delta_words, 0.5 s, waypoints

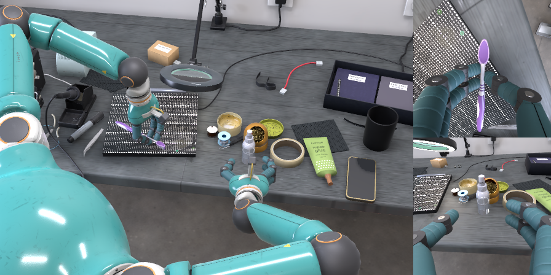R 99 1125 1073, 5 31 95, 100 1 -6, 65, tips 0 -42 146, 12 40 147, -12 41 147. L -151 1164 1206, 11 99 8, -63 13 -77, 1, tips 0 10 145, 12 -8 147, -12 -8 147. Camera 1224, 0 69 72, 100 0 0

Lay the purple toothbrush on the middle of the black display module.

R left 1 near 1 open 1i500500500m500500500 L left 6 down 5 away 55 tipaway 6 cw 27 tipright 5 close 1t500488495i500509496m500510496
